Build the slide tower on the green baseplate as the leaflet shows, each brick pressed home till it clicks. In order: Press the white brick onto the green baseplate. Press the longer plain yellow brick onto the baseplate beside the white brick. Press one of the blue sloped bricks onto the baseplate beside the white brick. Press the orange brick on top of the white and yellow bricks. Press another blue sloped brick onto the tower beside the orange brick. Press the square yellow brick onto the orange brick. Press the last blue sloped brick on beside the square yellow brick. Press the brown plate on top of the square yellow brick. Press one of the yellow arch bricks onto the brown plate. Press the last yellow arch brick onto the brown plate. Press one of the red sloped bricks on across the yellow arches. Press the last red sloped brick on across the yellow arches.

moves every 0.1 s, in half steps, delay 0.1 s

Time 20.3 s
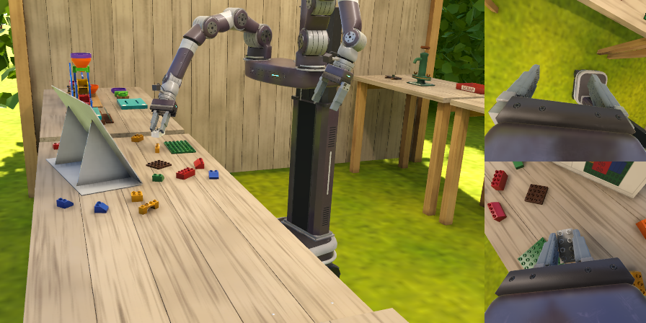C517 R422620723484571432402499522030e462525793 L571581673462592490452490587094e582474720

R502498506500498500500
R511498510500492500500
R521496515500484500500
R533496524500472500500
R542496532499462498500
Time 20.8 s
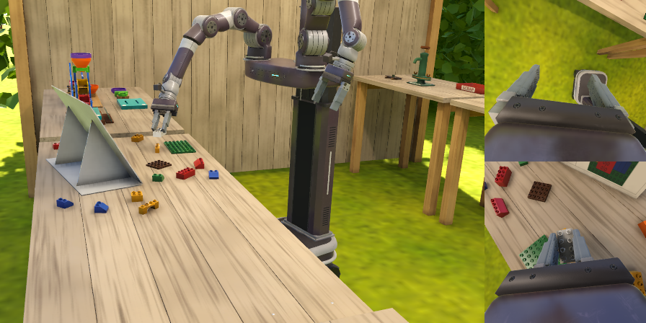C517 R424620724488571431401499517030e461524794 L571581673462592490452490587094e582474720

R547496537499456498500
R550496538499454498500
R551504536499456498500
R547512529499462498500
R536522517500472500500
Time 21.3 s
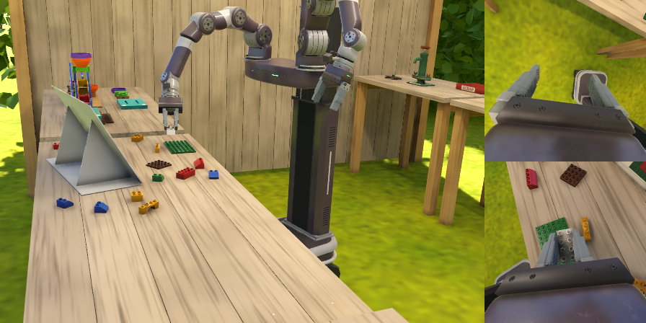C517 R435620733514571431402499480030e458522799 L571581673462592490452490587094e582474720

R520526505500484500500
R511518501
hold
hold
hold
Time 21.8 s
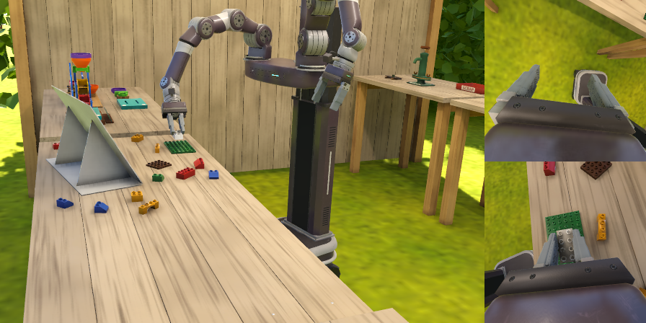C517 R440625735523571434406500467030e457526798 L571581673462592490452490587094e582474720

hold
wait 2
R506508492
R512518482500498500500
R512526482
R508528490
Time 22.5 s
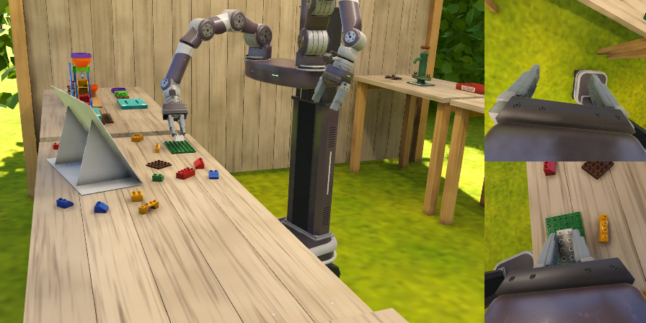C517 R442626733524571434406500466030e457529797 L571581673462592490452490587094e582474720

R503524497
R502516501
hold
hold
hold
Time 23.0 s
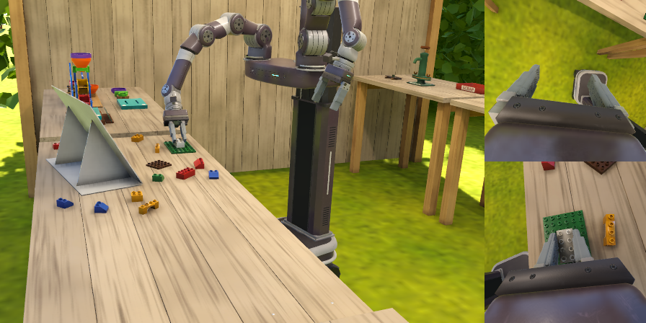C517 R443632731523571434406500466030e458534796 L571581673462592490452490587094e582474720

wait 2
R503500503
R503498505
hold
R503498503
hold
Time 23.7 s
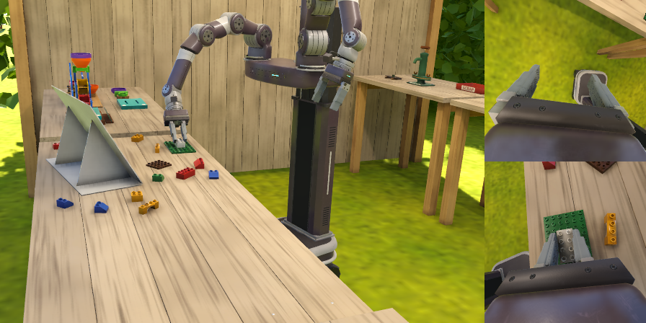C517 R443632731523571434406500466030e458533796 L571581673462592490452490587094e582474720

R502500501
R502504501
R503510503
R503514503
R503520503
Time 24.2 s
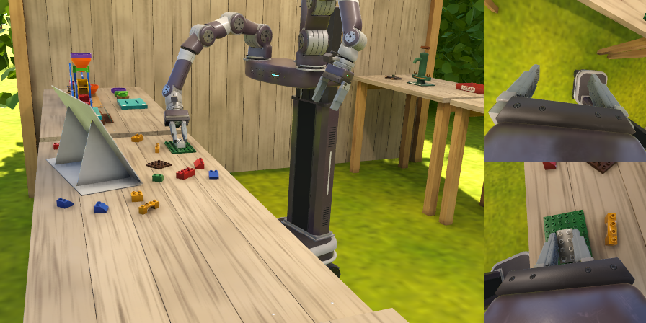C517 R443632731523571434406499466030e458534796 L572581674462592490452490587094e582474720

R505524503
R505528505
R505524505504500499500
hold
hold
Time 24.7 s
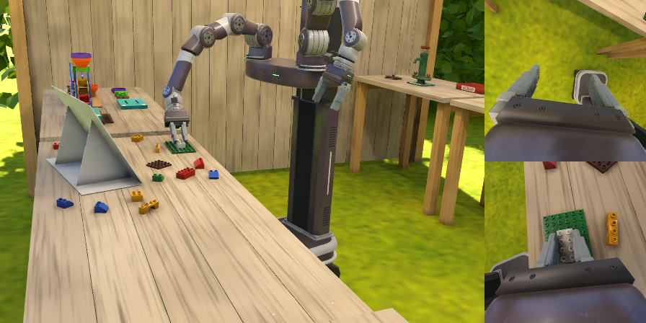C517 R443633731523570433406499466030e458535796 L572581674462592490452490587094e582474720

R503512503504500499500
R501502502504500499514
R501500502
R501500502502500499500
hold
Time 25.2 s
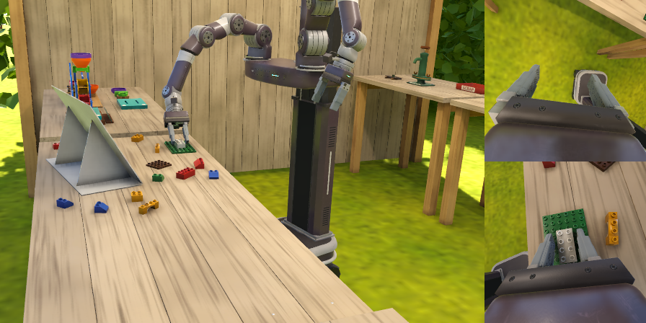C517 R443633731524571434406500466044e458535796 L571581673462592490452490587094e582474720

hold
hold
hold
R499476502
R495454503500502500500
R471444516498512501500
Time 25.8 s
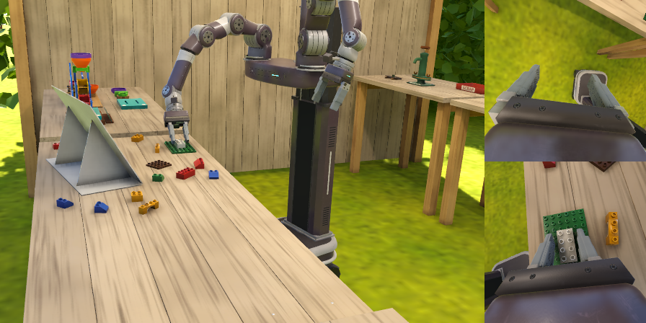C517 R443631731524571434406500466044e458533796 L571581673462592490452490587094e582474720

R444448530498524499512
R415466539498532499500
R400486545498538499500
R395498549498542501500
R396498551498542501500
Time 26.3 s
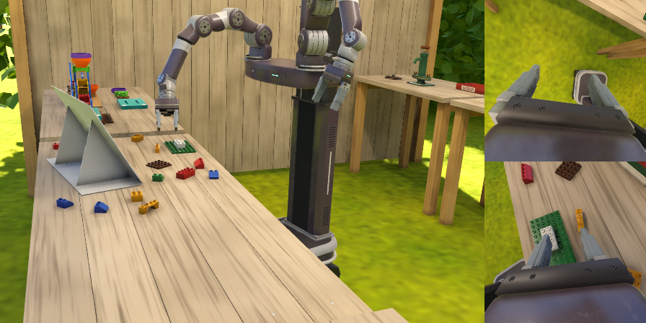C517 R427621738509570429401500488056e454525803 L571581673462592490452490587094e582474720

R398498550498542501500
R405498548499540502500
R424498539499532502500
R447498527501522502500
R471498514500512500500
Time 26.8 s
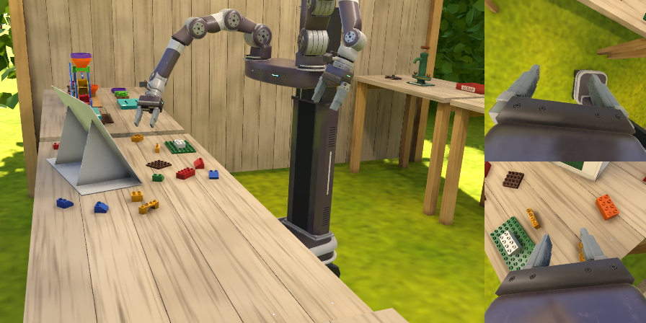C517 R403621749486569429402500520056e449527811 L571581673462592490452490587094e582474720

hold
hold
R501498502501500502500
hold
hold
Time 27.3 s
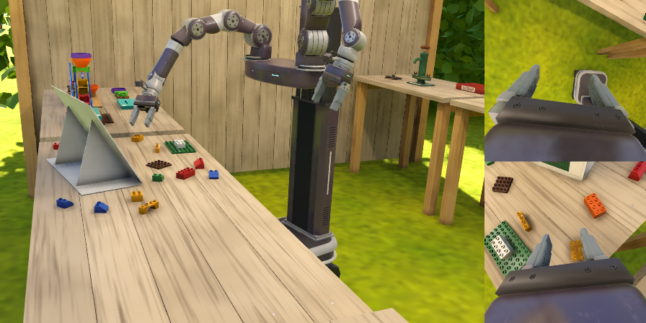C517 R398621752480569430404500527056e448528812 L571581673462592490452490587094e582474720

B500499500
B497491501
B494480503
B492473504
B493477503
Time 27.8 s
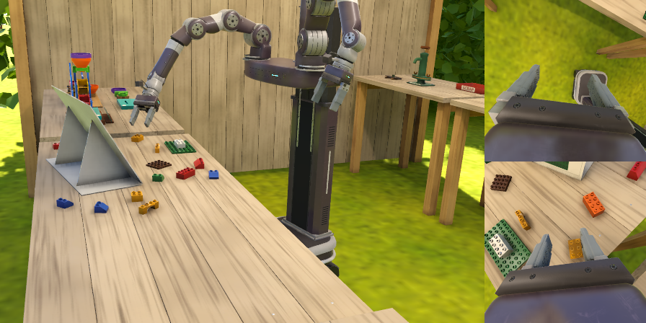C517 R397621754480569431404499527056e447528816 L571582676462592490452489587094e582474724

hold
hold
hold
hold
hold
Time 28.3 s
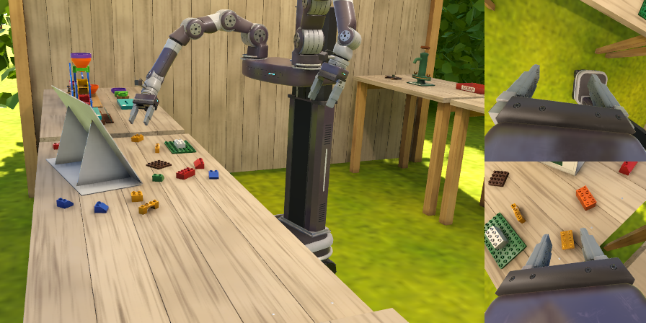C517 R396621759481569430404500526056e445528821 L570581683462592490451490587094e580474730

hold
hold
hold
hold
hold
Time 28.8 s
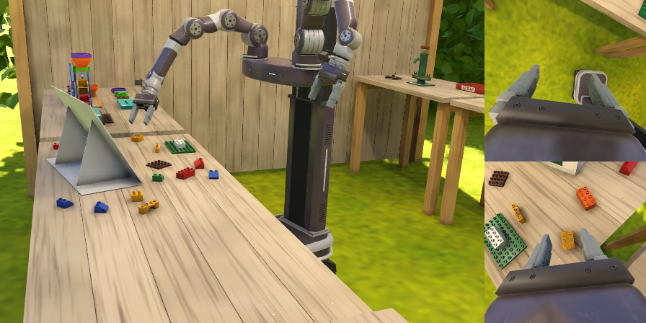C517 R396621760481569430404500526056e445528821 L570581683462592489451490587094e580474730

hold
hold
hold
hold
hold
R497516490
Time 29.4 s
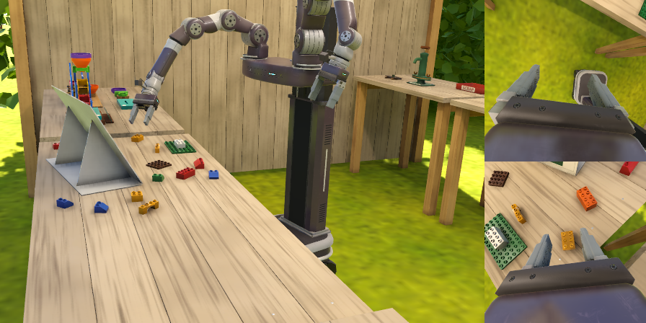C517 R396621760481569430404500526056e445528821 L570581683462592490451490587094e580474730

R492534479500502500500
R493546481
R497550488
R499544496
R500534500
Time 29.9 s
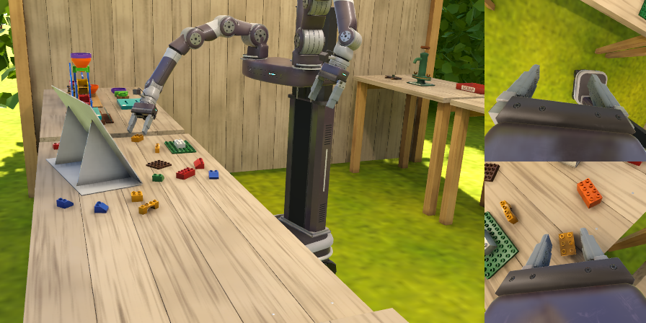C517 R394632756481569431404500527056e445538818 L570581683462592490451490587094e580474730

R501516502
hold
R501500502
hold
hold
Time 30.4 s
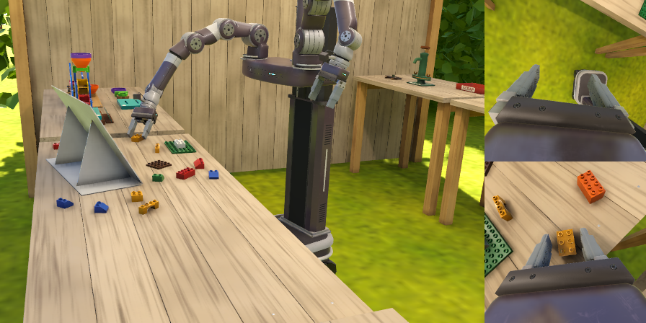C517 R394635756480569431404500527056e445543818 L570581683462592490451490587094e580474730

R501496502500500500460
R501498502500500500460
R501498502498500501461
hold
hold
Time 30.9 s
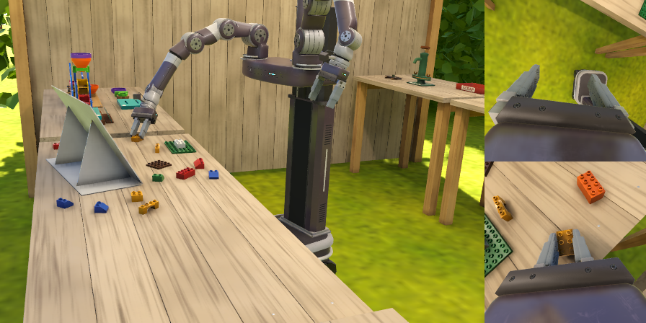C517 R394635756480569430404500527030e445543818 L570581683462592490451490587094e580474730

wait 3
R501478502
R505454503
R522432498500492500500
R545428492502480499500
R577448486500466500500
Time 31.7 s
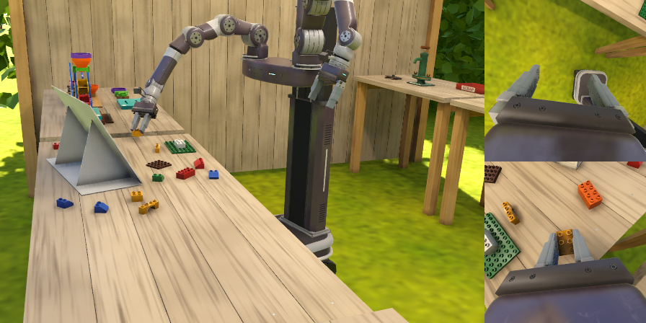C517 R396627756481569430403500526030e446535818 L570581683463592490451490587094e580474730

R603474483499456498500
R617492481499450498500
R617494481499448498500
R613500480499450498500
R603508481499456498500
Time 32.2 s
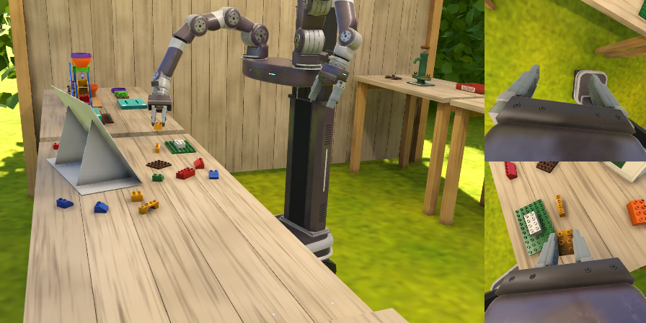C517 R421620751507569428401499489030e450524815 L570581683462592490451490587094e580474730

R572520483499470498500
R540528487499484498500
R517520493
R506506500498498501500
hold
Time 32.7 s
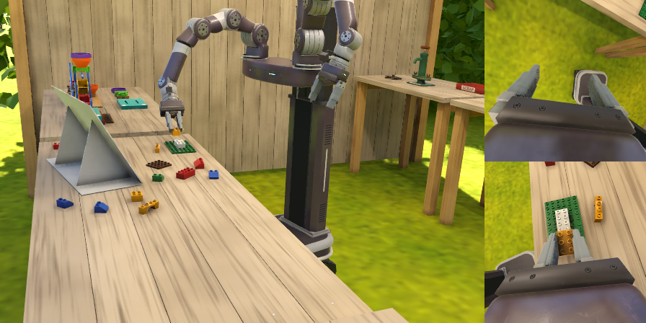C517 R437625747524569432406501467030e452528810 L570581683462592490451490587094e580474730

hold
hold
hold
hold
R502500501
R504504501
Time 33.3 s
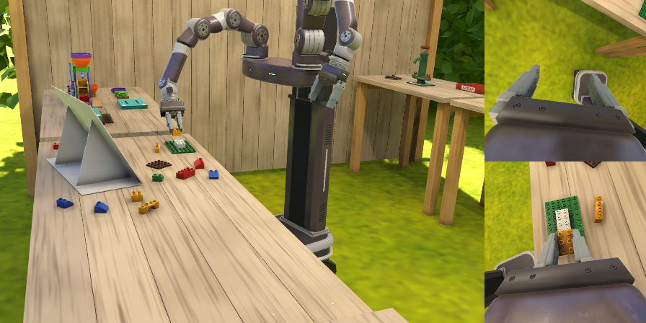C517 R437625747524568431406500466030e452528810 L570581683462592490451490587094e580474730

R504514501499500498500
R504524501
R504526499
R503520495
R501516498
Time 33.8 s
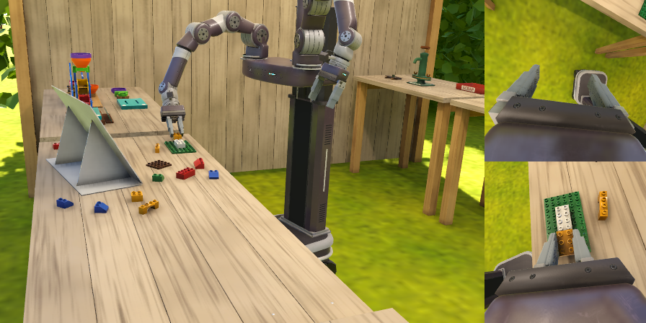C517 R438630746525568431406501466030e452532809 L570581683462592490451490587094e580474730

R501512502
R501506504
hold
hold
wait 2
R501500502
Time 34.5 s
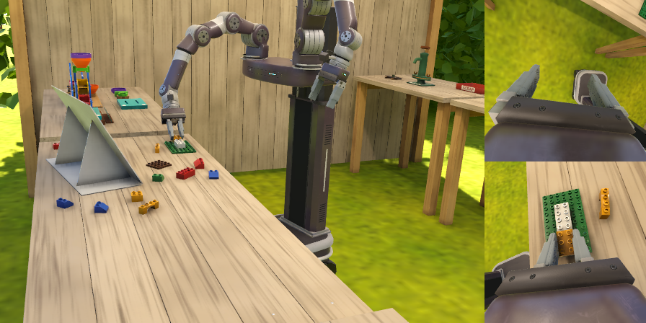C517 R438632746525568431406500466030e452535809 L570581683462592490451490587094e580474730

R499498502
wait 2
R501498502
R501500502
R501506502
R502512501
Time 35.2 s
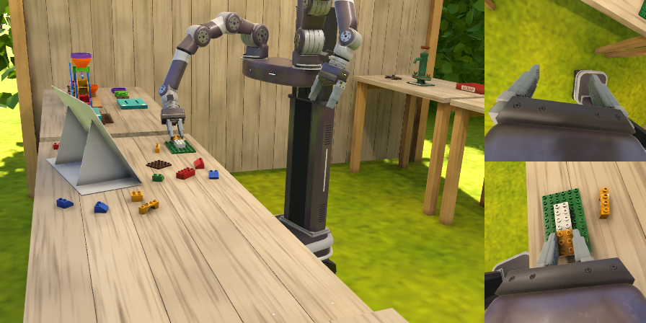C517 R438632746525568431406501466030e452535809 L570581683462592490451490587094e580474730

R502516501
R503522503502500499500
hold
R503518503
hold
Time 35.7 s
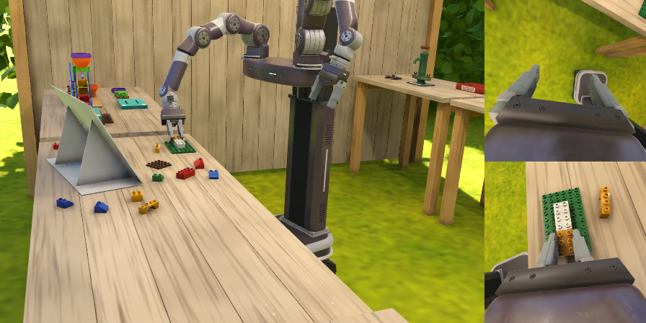C517 R438633746525568431406500466030e452537809 L570581683462592489451490587094e580474730

hold
R505522503504500501500
R505524503505500503500
hold
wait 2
R503512503
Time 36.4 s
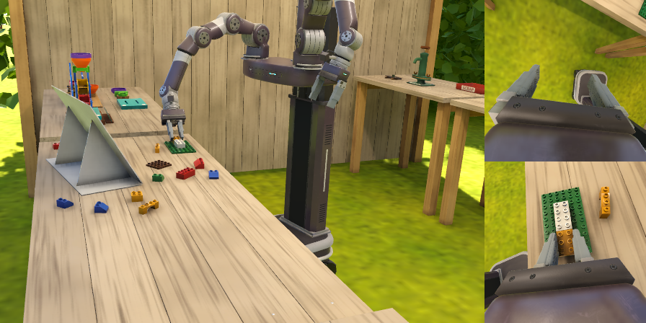C517 R438633746524568431406499466030e452537809 L570581683462592489451490587094e580474730

R501502502502500499514
R501500502
hold
hold
hold
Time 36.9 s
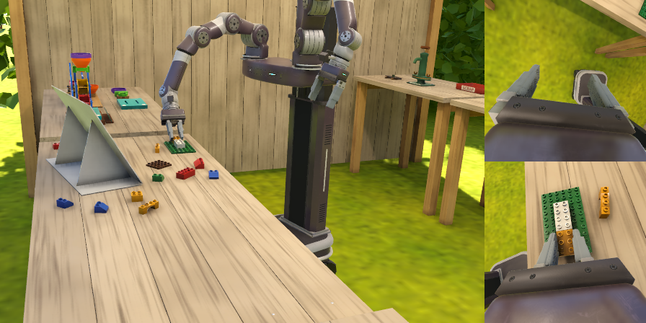C517 R438633745524568431406500466035e453536809 L570581683462592490451490587094e580474730

hold
hold
hold
R501480502
R503460503
R511440510
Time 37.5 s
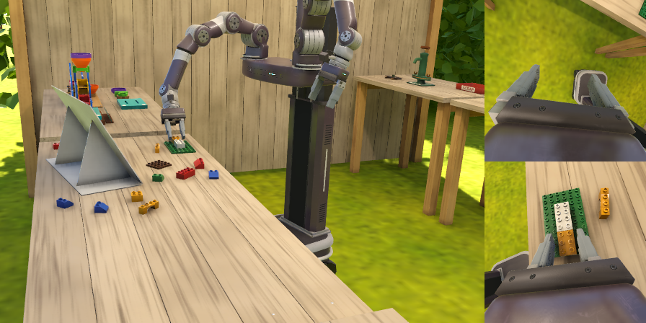C517 R438631746524569432406500466044e453535809 L570581683462592490451490587094e580474730

R524430519500500500512
R539428531
R555436541
R564444547
R565446549
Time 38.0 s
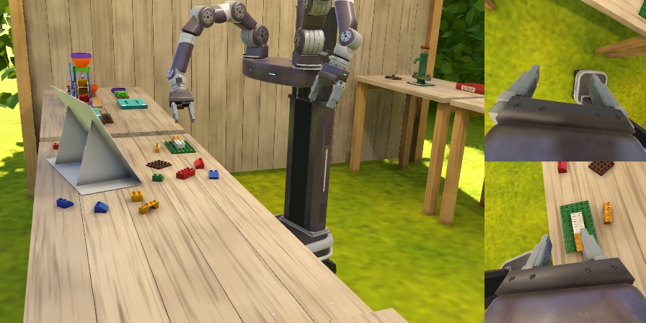C517 R447614752523569431406499467056e457515812 L570581683462592490451490587094e580474730

R562450545
R557454543
R546464533
R531476525
R518488514
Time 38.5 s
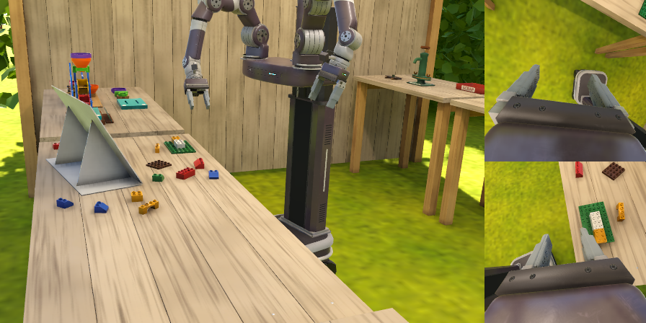C517 R461603763523569432406499467056e465499817 L570581683462592490451490587094e580474730

hold
hold
hold
B501502500
B503508499
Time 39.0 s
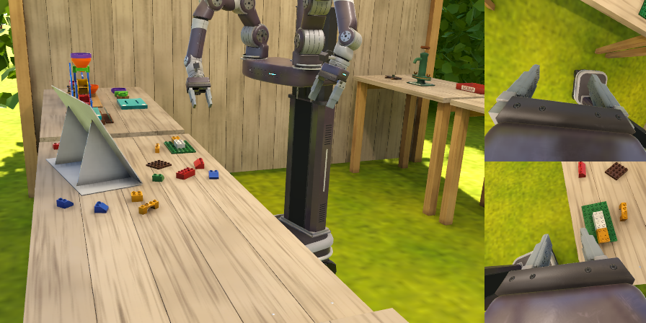C517 R462602763524569432406500466056e466498818 L570581683462592490451490587094e580474730

R501498502 B506517497
B509527495
B512536494
B514544493
B517550491
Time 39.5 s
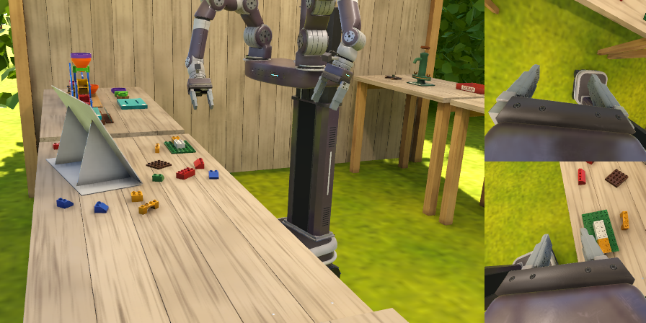C517 R465602752523569431405500468056e469498809 L571581670462592490453490588094e582474719

B519556490
B521561490
B522565489
B523567489
B523567489
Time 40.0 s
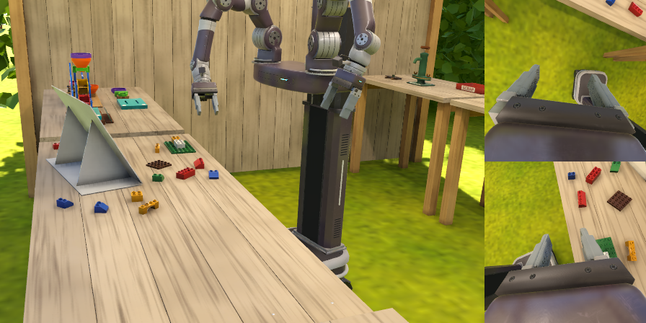C517 R470602727521569431404500471056e477498781 L574581641462592491456490589094e587474688

B522566489
B522565489
B521562489
B520557490
B517551491
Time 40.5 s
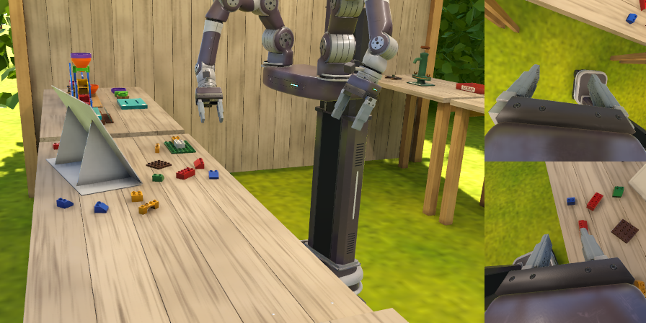C517 R477602692518569430403500475056e485498749 L576581602462592493460490591094e591474651

B515544493
B512537494
B510529495
B506520496
B503510498
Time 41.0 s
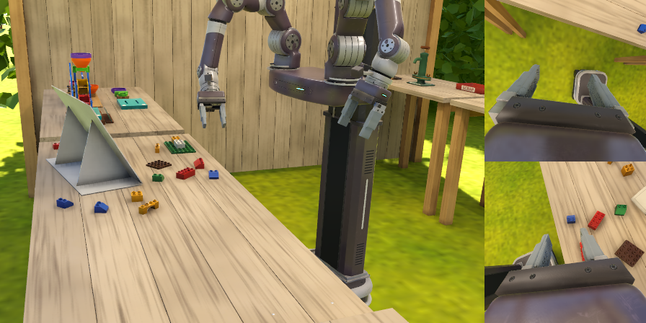C517 R479602673516569430403500478056e489498729 L577581581461592494462490592094e593474628

B502504499
B506505499
B511510498
B517516497
B523521496
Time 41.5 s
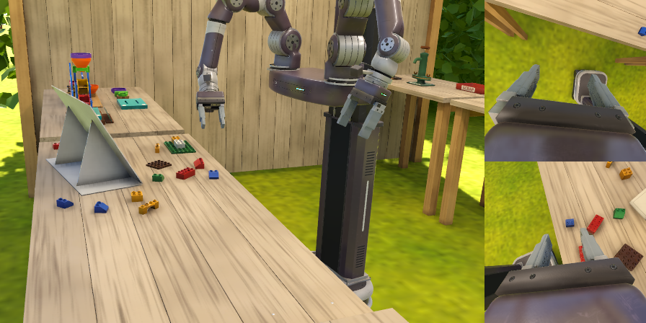C517 R478602670515569429402499478056e489498724 L575580577461592494462490592094e592474622

B528527495
B532531495
B537535494
B541539493
B544543492
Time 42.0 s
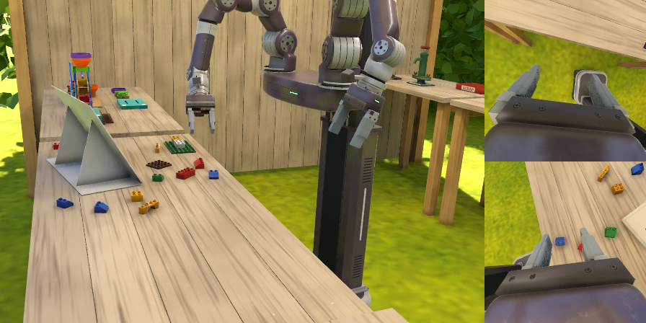C517 R471602652514569429402499480056e482498705 L566581557461592495464490593094e583474602

B547545491
B550547491
B552549491
B553551490
B554551490
